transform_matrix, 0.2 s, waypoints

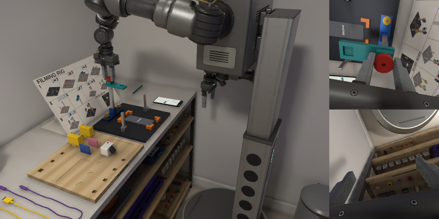R 226 -222 26, 0 0 -100, 0 100 0, 110. L 602 149 226, 1 0 -100, 100 1 1, 33. Base. Camera -258 1043 703, 46 -75 -48, -86 -51 -2
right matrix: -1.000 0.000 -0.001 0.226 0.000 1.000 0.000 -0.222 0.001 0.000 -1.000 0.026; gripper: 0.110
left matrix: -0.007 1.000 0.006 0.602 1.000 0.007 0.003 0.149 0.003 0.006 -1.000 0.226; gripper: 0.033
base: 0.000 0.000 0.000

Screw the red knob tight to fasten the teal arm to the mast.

right matrix: -1.000 0.000 0.000 0.226 0.000 1.000 0.000 -0.222 0.000 0.000 -1.000 0.026
left matrix: 0.479 0.878 -0.005 0.602 0.878 -0.479 -0.004 0.148 -0.006 -0.003 -1.000 0.227; gripper: 0.023
